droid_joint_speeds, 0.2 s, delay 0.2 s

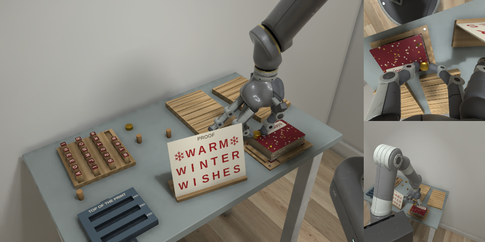R joints 54 15 -2 131 -9 39 -86, 278 -327 69, 0 0 -100, 95 32 0, 21, tips 0 -23 177, 30 125 157, 0 21 179, -30 124 157. Torso joints 699. Base. Camera 445 464 692, 5 -80 -60, -100 -4 -2

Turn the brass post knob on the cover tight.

[-0.30, 0.01, -0.30, -0.01, 0.13, 0.01, 1.38, 0.97, 0.000, 0.037, -0.011, 0.000, -0.030, 0.029, 0.000, -0.052, -0.018, 0.000, -0.030, 0.029, 0.000, 0.000, 0.000, 0.00]
